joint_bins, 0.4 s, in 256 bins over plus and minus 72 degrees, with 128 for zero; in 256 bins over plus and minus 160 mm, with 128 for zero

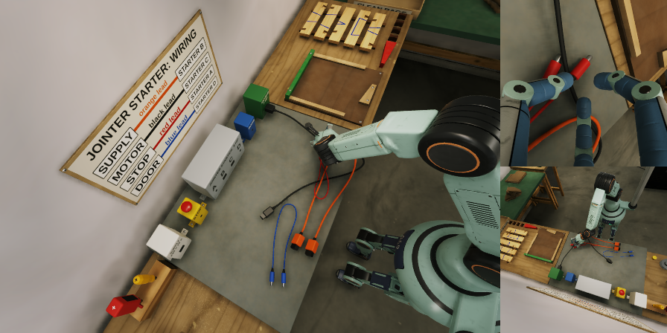R joints 13 32 112 102 -35 15, 466 -262 67, 15 -63 -76, -78 -55 30, 27, tips 0 -22 147, 18 11 146, -18 11 146. Torso joints 281. Base. Camera 415 275 908, 29 -31 -91, -87 -48 -11

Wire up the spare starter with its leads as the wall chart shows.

132 135 114 152 125 116 49 128 128 128 128 128 128 128 128 128 128 128 128 128
